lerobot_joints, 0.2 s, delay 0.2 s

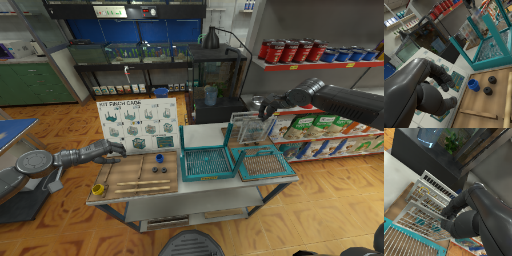R joints 114 67 -119 95 80 -49 31, 532 -396 233, 1 -1 -100, 100 3 1, 0, tips 15 40 124, 24 52 126, 7 54 125, -10 42 56, -22 42 51. L joints 2 76 -14 113 124 -34 -60, 405 265 173, 27 -39 -88, -50 72 -47, 16, tips 15 -31 125, 24 -62 125, 6 -62 125, -10 -40 66, -21 -39 60. Torso joints 381. Base. Head -5 43. Camera 74 -7 629, 73 -6 -68, -9 -100 0
{"right_j1.pos": 114.1, "right_j2.pos": 67.4, "right_j3.pos": -118.6, "right_j4.pos": 94.7, "right_j5.pos": 79.8, "right_j6.pos": -49.5, "right_j7.pos": 30.7, "right_grip.pos": 0, "right_thumb_x.pos": 14.9, "right_thumb_y.pos": 40.4, "right_thumb_z.pos": 124.2, "right_index_x.pos": 24.2, "right_index_y.pos": 52.1, "right_index_z.pos": 125.8, "right_middle_x.pos": 6.9, "right_middle_y.pos": 53.6, "right_middle_z.pos": 124.9, "right_ring_x.pos": -9.9, "right_ring_y.pos": 41.9, "right_ring_z.pos": 56.3, "right_little_x.pos": -21.8, "right_little_y.pos": 41.5, "right_little_z.pos": 51.4, "left_j1.pos": 2.3, "left_j2.pos": 76.0, "left_j3.pos": -14.3, "left_j4.pos": 113.3, "left_j5.pos": 124.1, "left_j6.pos": -34.0, "left_j7.pos": -59.6, "left_grip.pos": 16, "left_thumb_x.pos": 14.9, "left_thumb_y.pos": -31.3, "left_thumb_z.pos": 124.5, "left_index_x.pos": 23.7, "left_index_y.pos": -62.0, "left_index_z.pos": 125.1, "left_middle_x.pos": 6.4, "left_middle_y.pos": -62.1, "left_middle_z.pos": 125.4, "left_ring_x.pos": -9.6, "left_ring_y.pos": -40.1, "left_ring_z.pos": 65.8, "left_little_x.pos": -21.5, "left_little_y.pos": -39.1, "left_little_z.pos": 59.6, "t1.pos": 381.2, "forward.pos": 0.0, "left.pos": 0.0, "turn_left.pos": 0.0, "pan.pos": -4.9, "tilt.pos": 43.0}

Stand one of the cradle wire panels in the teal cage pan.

{"right_j1.pos": 122.0, "right_j2.pos": 66.7, "right_j3.pos": -116.2, "right_j4.pos": 93.3, "right_j5.pos": 85.9, "right_j6.pos": -58.6, "right_j7.pos": 26.6, "right_grip.pos": 0, "right_thumb_x.pos": 21.1, "right_thumb_y.pos": 81.4, "right_thumb_z.pos": 99.0, "right_index_x.pos": 17.8, "right_index_y.pos": 30.5, "right_index_z.pos": 114.8, "right_middle_x.pos": 4.3, "right_middle_y.pos": 34.7, "right_middle_z.pos": 113.5, "right_ring_x.pos": -10.7, "right_ring_y.pos": 42.6, "right_ring_z.pos": 55.5, "right_little_x.pos": -21.2, "right_little_y.pos": 41.0, "right_little_z.pos": 51.8, "left_j1.pos": 2.3, "left_j2.pos": 76.1, "left_j3.pos": -14.2, "left_j4.pos": 113.3, "left_j5.pos": 124.2, "left_j6.pos": -34.0, "left_j7.pos": -59.5, "left_grip.pos": 17, "left_thumb_x.pos": 15.0, "left_thumb_y.pos": -31.0, "left_thumb_z.pos": 124.6, "left_index_x.pos": 23.7, "left_index_y.pos": -62.1, "left_index_z.pos": 125.1, "left_middle_x.pos": 6.4, "left_middle_y.pos": -62.3, "left_middle_z.pos": 125.5, "left_ring_x.pos": -9.6, "left_ring_y.pos": -40.3, "left_ring_z.pos": 66.3, "left_little_x.pos": -21.1, "left_little_y.pos": -39.3, "left_little_z.pos": 59.6, "t1.pos": 380.5, "forward.pos": 0.0, "left.pos": 0.0, "turn_left.pos": 0.0, "pan.pos": -4.9, "tilt.pos": 42.9}
